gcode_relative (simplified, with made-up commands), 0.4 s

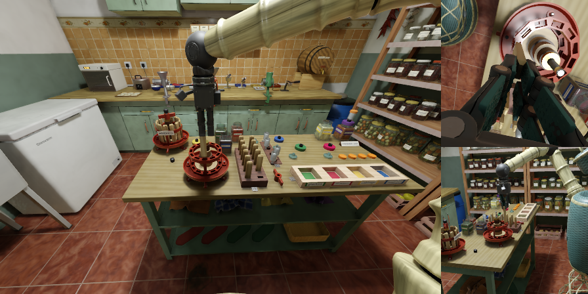R 603 -38 257, 0 0 -100, 99 -12 0, 9. Base. Head -9 33. Camera 138 -14 488, 83 -13 -54, -16 -99 0

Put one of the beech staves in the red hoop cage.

G91 G1 X0.1 Y-1.7 Z-28.3 A0.0 B0.0 C0.0 S0.0
